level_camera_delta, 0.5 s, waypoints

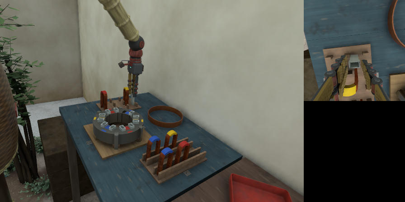R -65 421 999, 0 100 -1, 50 -1 -86, 33. Base. Camera 509, 4 42 91, 99 -10 0

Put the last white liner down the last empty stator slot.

R500504500501500500487
